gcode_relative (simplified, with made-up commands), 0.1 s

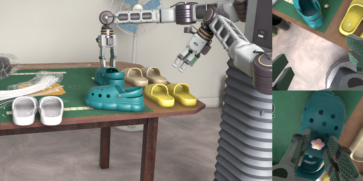R 542 -695 113, 0 21 -98, -100 -6 -1, 38. L 408 -136 227, 34 -37 -86, -72 -70 1, 112. Camera 1184 1324 585, -36 -89 -28, -93 36 6

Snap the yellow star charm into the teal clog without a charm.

T1 G91 G1 X0.1 Y-0.8 Z6.4
